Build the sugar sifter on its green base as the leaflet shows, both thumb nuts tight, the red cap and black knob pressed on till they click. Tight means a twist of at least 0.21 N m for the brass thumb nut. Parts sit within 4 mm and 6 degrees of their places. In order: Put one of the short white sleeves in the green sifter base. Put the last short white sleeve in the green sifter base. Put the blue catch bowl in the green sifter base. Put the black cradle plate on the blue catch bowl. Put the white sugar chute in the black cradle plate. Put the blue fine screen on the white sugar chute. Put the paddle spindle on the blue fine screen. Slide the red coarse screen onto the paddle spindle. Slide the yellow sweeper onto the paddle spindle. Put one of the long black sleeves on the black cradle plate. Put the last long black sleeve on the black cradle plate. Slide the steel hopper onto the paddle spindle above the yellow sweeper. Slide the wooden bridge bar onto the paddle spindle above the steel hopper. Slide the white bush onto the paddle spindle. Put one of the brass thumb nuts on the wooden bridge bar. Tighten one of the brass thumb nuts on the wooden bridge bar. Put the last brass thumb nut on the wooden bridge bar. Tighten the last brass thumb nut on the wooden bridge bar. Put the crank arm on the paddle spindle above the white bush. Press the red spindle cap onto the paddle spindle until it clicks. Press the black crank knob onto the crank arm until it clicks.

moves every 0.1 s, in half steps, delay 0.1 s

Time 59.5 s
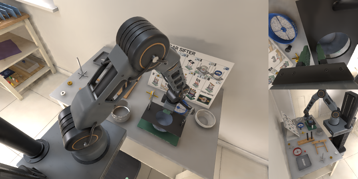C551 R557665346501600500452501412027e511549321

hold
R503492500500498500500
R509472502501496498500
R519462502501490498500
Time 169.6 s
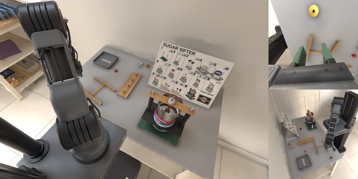C551 R421665399500600500516500599048e446551346

R414544541502434501500
R437534530502452501500
R464520521502472501500
R487508508502488501500
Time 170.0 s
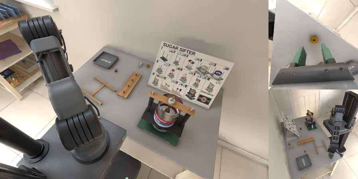C551 R404674407501600500471500596048e434565354

R499502502
hold
hold
hold
R500526497
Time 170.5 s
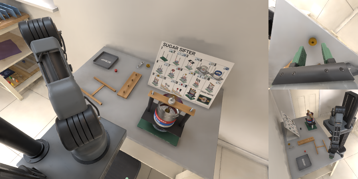C551 R404674408500600501469499595048e434565354

R500552497
R498556499
R500544500
R500524500
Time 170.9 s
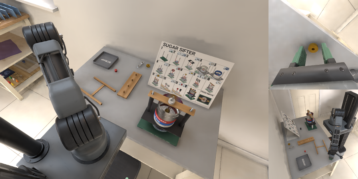C551 R404684407500600501469499595048e432571357

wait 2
R501500498500500500460
R500500500500500500460
R500500500500500500460
hold
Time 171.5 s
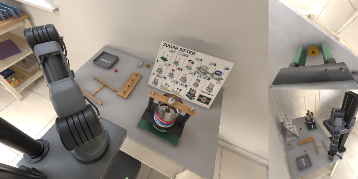C551 R404686407500600501469499595048e431573358

hold
R500500500500500500460
R500500500500500500467
hold
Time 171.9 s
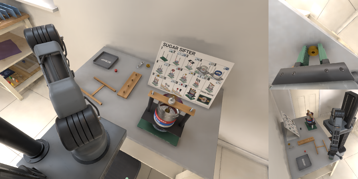C551 R404686407500600501469499595029e431573358

R501496498
R505474496
R515452494
R540446480
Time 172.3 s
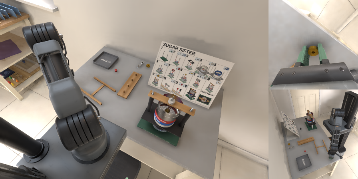C551 R405682407500600501469499595029e432571357

R566450465
R582450457
R588450453
R588450453498502499500
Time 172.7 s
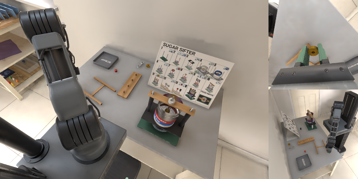C551 R420671399500600501469499595029e440557351

R589450452
R590450453
R589450454
R588450453
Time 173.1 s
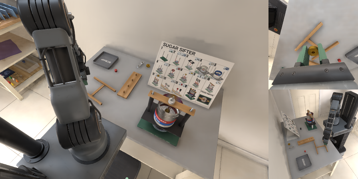C551 R439660388500600501470499595029e452544340

R588450453
R589450452
R589450452
R589450454498502499500
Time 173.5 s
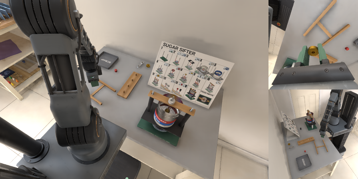C551 R461647376500600501470499595029e465534321

R589450454
R588450453
R588450453
R589450454
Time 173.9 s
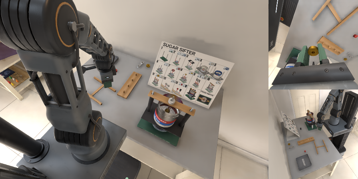C551 R478638367500600501471499596029e467531308

R589450454
R589450454
R591452456
R594456458
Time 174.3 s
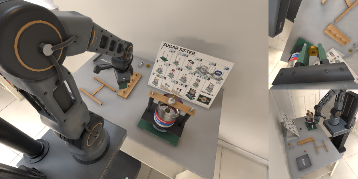C551 R498627357500600501471499596029e465530295

R599462462498502499500
R602468464
R601476468
R582486477
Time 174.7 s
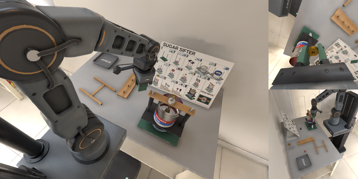C551 R519619348500600500472500596029e464530296

R561492486
R532496494
hold
R502500501
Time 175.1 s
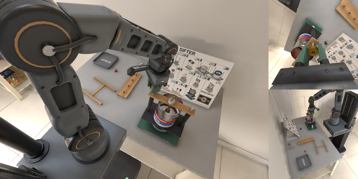C551 R530618345500600500472500596029e469530300

hold
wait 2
R502500501
R503504500
R503506500
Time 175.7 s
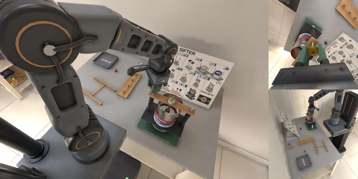C551 R530618346501600500472500596029e470530300

R503508500
R503508500
R502508497501500498500
R501506498
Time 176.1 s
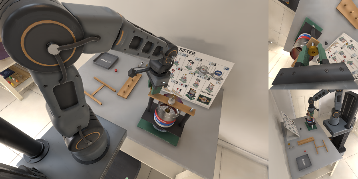C551 R531620346501600500472500596029e471530301

R500508500
R500510500
R500508500
R500508500
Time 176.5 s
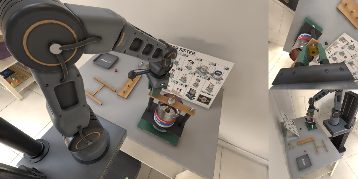C551 R531622345502600500472500596029e471530301

R500510500
R500510500
R500510500
R500508500
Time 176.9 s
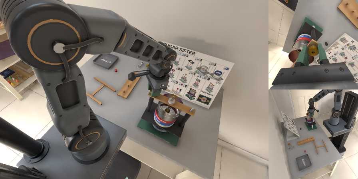C551 R531624345501600500472500596029e472531302

R500508500
R498510499
R498510499
R500500500
hold
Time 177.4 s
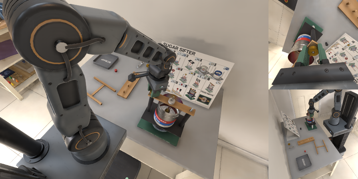C551 R531625345502600501472500596028e473531303

hold
hold
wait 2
R500500500502548501500
R500500500502596501500
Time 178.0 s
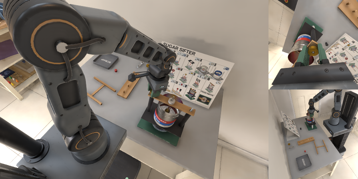C551 R531625345501600501487500599028e473531302

R500500500502612501500
R500500500502612501500
R500500500502612501500
R500500500502612501500
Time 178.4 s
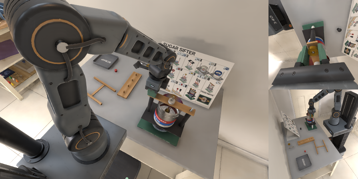C551 R531625345501600500558499582028e473531303

R500500500503612500500
R500500500503614500500
R500500500503612500500
R500500500500612500500
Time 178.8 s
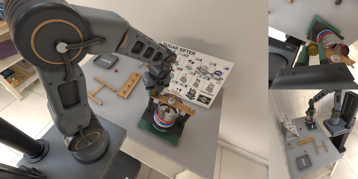C551 R531625345501600501600499509028e473531302

R500500500500612500500
R500500500500612500500
R500500500502612501500
R500500500502612501500
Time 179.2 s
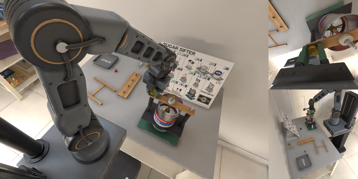C551 R531625345501600501571500430028e473531302

R500500500502612501500
R500500500502612501500
R500500500502612501500
R500500500502614501500
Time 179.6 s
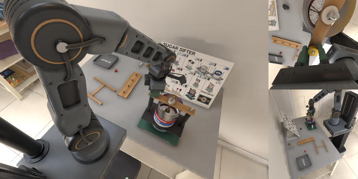C551 R531625345501600500493500400028e473531303

R500500500503614500500
R500500500503612500500
R500500500503612500500
R500500500503612500500
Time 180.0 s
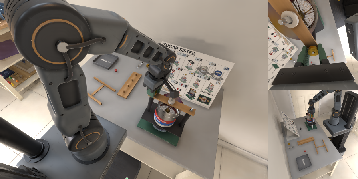C551 R531625345501600500419501441028e473531303

R500500500503614500500
R500500500500612500500
R500500500500614500500
R500500500501606498500
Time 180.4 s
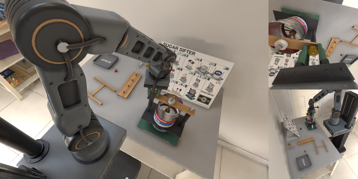C551 R531625345501600500406501534028e473531303

R500500500500564500500
R500500500500520500500
hold
hold
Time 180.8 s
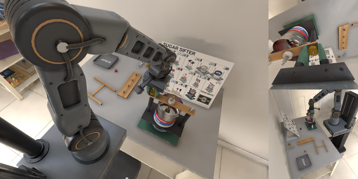C551 R531625345501600501419501559028e473531303

R500500500500502500510
hold
hold
hold
hold
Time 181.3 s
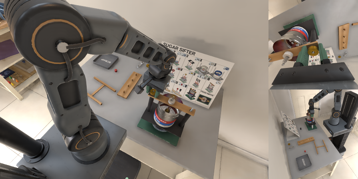C551 R531625345501600500420501560036e473531303

hold
R500500500500474500500
R500500500500426500500
R500500500500396500500
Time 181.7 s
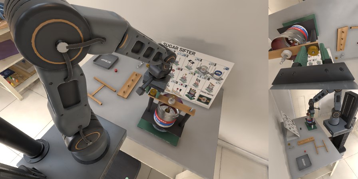C551 R531625345501600501407501537038e473531303

R500500500500388500500
R500500500498388499500
R500500500498386499500
R500500500500386500500
